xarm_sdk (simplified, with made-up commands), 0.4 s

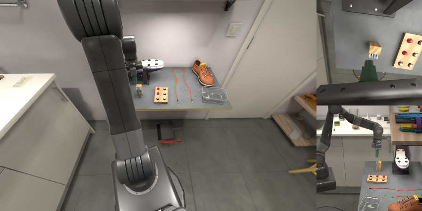R 529 -116 135, -3 0 -100, -15 -99 0, 0. Camera -97 -28 608, 61 -24 -75, -36 -93 0
arm.set_servo_cartesian([528.6, -116.1, 134.6, 179.9, 1.9, -8.7])
arm.set_gripper_position(0)

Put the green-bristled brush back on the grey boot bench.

arm.set_servo_cartesian([544.8, -130.1, 123.4, 180.1, 13.4, -14.5])
arm.set_gripper_position(289)
